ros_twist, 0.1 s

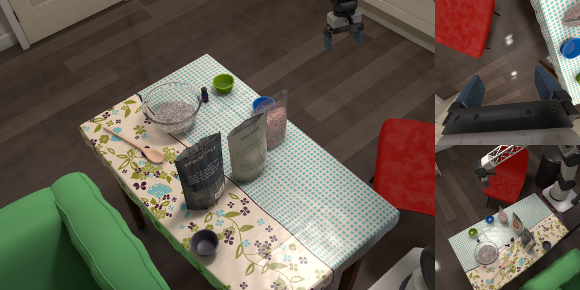R 734 -341 267, -18 7 -98, 37 93 0, 94. Camera -51 688 1284, 54 -34 -77, -61 -79 -8

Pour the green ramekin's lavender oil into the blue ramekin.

twist: {linear: {x: 0.155, y: 0.109, z: -0.075}, angular: {x: 0.14, y: 0.20, z: -0.67}}
gripper: {position: 0.094}
